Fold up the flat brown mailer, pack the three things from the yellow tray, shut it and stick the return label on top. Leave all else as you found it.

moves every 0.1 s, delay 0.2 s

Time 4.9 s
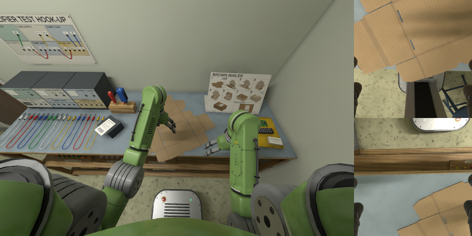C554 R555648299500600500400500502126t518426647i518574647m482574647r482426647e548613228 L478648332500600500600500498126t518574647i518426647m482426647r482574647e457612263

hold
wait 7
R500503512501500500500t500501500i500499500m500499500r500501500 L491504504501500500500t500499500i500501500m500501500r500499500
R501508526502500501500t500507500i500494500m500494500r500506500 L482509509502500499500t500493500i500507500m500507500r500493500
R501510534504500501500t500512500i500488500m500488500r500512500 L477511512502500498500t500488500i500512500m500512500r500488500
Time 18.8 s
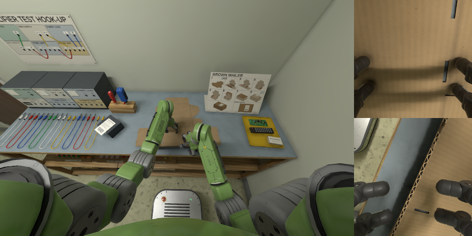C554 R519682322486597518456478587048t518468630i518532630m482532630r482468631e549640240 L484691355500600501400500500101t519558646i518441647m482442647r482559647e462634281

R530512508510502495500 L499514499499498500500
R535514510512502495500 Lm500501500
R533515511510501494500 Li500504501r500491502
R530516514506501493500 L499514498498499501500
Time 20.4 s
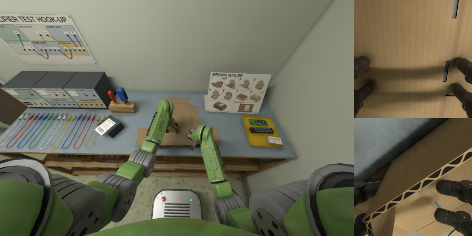C554 R532690337499594535415482549048t518468630i518532630m482532630r482468630e549642242 L484691356500600501400500499101t519558646i518441646m482442646r482559646e463634282

R491502504500481494500
R489501502500482495500 Lr500487502
R487501500500482496500 Lr500486502
R486501499500482496500r500501500
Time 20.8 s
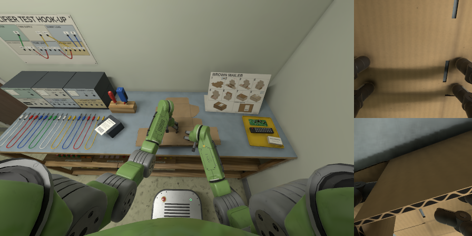C554 R529690338499594535404489527048t518468630i518532630m482532630r482468630e548642243 L484691356500600501400500499101t519558646i518441646m482442646r482559646e463634282

R485501498500485497500t500501500
R481501497500492501500r500499500 Li500506502
R477502495500498504500t500502500 Lr500485502
R476502492500500507500
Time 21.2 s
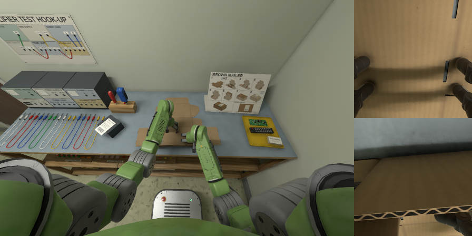C554 R523690337496594534400495500049t518467631i518532630m482532630r482469630e548641243 L484691356500600501400500499101t519558646i518441646m482442646r482559646e462634282

R480501491499500506500
R489501495499500504500t500502500
R499500502t500502500
R506499509500500499500 Lr500484502
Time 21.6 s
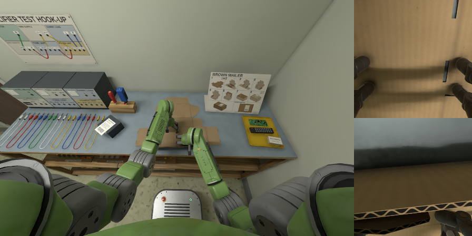C554 R514690333489593534401489498048t518467631i518532630m482532630r482468630e549642241 L484691356500600501400500499101t519558646i518441646m482442646r482559646e463634282

R513499513500500496500 Li500507502
R523501514500500491500
R529502510500501490500
R527501506500501493500t500499499
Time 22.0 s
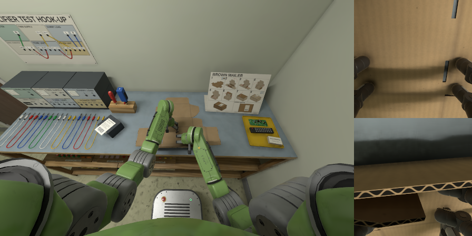C554 R516690336490593534401490497046t518469631i518532630m482532630r482468630e548642243 L484691356500600501400500499101t519558646i518441646m482442646r482559646e463634282

R519491499499500497500t500499500
R510472492496500500500 Li500508502r500483502
R503457487494500501500
R500451484492500502500e499482506 Le500504498
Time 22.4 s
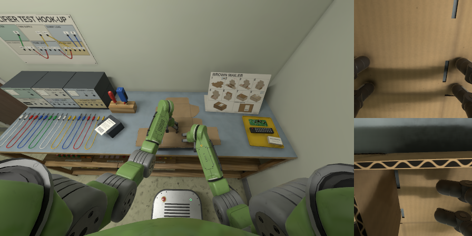C554 R526689337498594534400499498047t518469630i518532630m482532630r482468630e548641244 L484691356500600501400500499101t519558646i518441646m482442646r482559646e463634282

R506456488492500502500
R518468496492499502500
R530486505492499502500
R539505513492500502500 Li500509502r500482502
